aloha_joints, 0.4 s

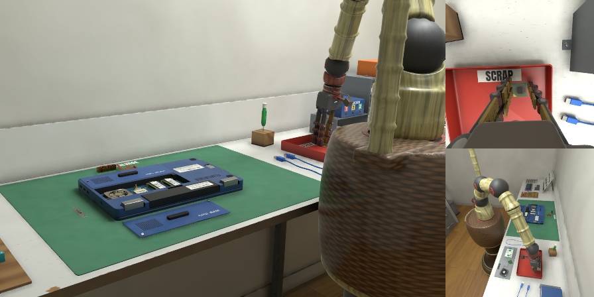R joints 38 36 33 76 10 29 -48, 566 -386 25, 13 1 -99, 2 -100 0, 37. Torso joints 266. Base. Camera -498 965 448, 74 -61 -27, -63 -78 2
[0.663, 0.627, 0.578, 1.323, 0.180, 0.514, -0.836, 0.28, 0.266, 0.000, 0.000, 0.000]

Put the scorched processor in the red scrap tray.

[0.662, 0.612, 0.575, 1.332, 0.178, 0.522, -0.832, 0.37, 0.266, 0.000, 0.000, 0.000]
